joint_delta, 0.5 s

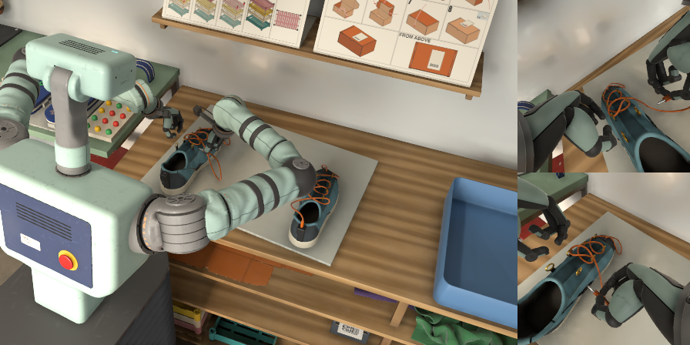R joints 83 49 -65 99 106 -85 97, 518 -48 106, -47 32 -83, 88 8 -47, 0, tips 16 30 91, 16 44 91, 6 38 53. L joints 96 57 -83 115 77 -74 120, 531 62 121, -8 -28 -96, -99 -5 10, 5, tips 14 -27 90, 15 -53 92, 6 -36 62. Torso joints 165. Base. Camera -445 -619 1123, 66 28 -70, 43 -90 5

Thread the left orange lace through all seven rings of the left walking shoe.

R529432477422516476494501t502515490i503486490m500500500 L510458495471517482511499t500500500i500500500m499500500 B500500500
